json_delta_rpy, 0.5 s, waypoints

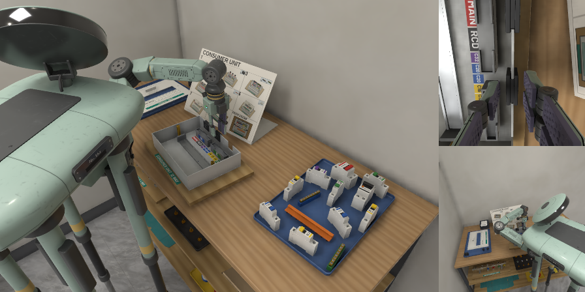R 557 -235 100, 0 0 -100, 79 -61 0, 28. Base. Camera -374 -603 829, 72 28 -63, 34 -94 -4

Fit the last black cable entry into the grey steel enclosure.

{"arm": {"position": {"x": 29.4, "y": 103.1, "z": 21.9}, "rotation": {"roll": -0.1, "pitch": 0.2, "yaw": 0.0}, "grip": 0.38}, "base": {"forward": -0.1, "left": 0.0, "turn_left": 0.0}}
